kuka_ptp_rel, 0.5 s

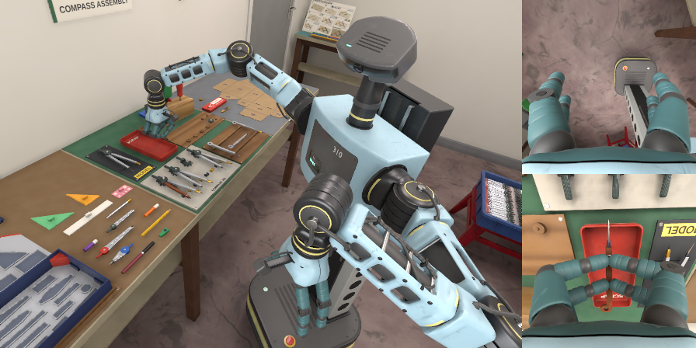R joints -50 119 25 71 119 -71 -46, 484 -524 60, -1 1 -100, 77 63 0, 0, tips 19 -7 108, 19 7 108, -19 8 109, -19 -8 109. L joints 91 72 -62 121 106 -114 142, 369 289 224, 1 0 -100, 0 -100 0, 112, tips 19 66 131, 19 -66 131, -19 -66 131, -19 66 131. Torso joints 617. Base. Camera 597 520 731, -37 -69 -62, -91 39 11

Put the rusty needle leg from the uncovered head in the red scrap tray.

R: PTP_REL {A1 -6.96, A2 1.83, A3 2.06, A4 -5.73, A5 3.00, A6 2.11, A7 -3.51}
L: PTP_REL {A1 0.01, A2 0.07, A3 0.03, A4 0.08, A5 0.05, A6 0.01, A7 0.03}
